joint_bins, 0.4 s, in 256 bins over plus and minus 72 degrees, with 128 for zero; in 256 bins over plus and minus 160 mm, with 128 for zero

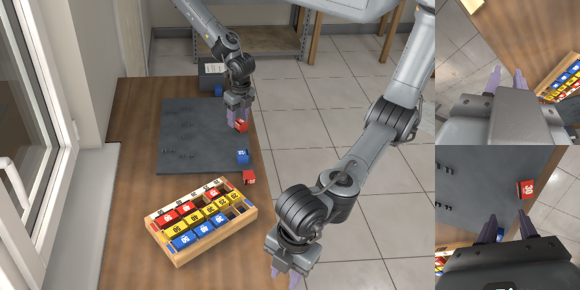R joints 1 60 -99 116 12 -56 9, 3 -245 102, -1 0 -100, -97 25 1, 45. L joints 5 -2 2 92 -21 -97 20, 460 213 204, 0 0 -100, 0 -100 0, 30. Torso joints 622. Base. Camera 895 374 946, -59 -46 -66, -63 78 1

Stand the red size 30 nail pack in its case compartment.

120 128 119 119 151 139 117 123 128 128 128 128 128 128 128 82 128 128 128 128
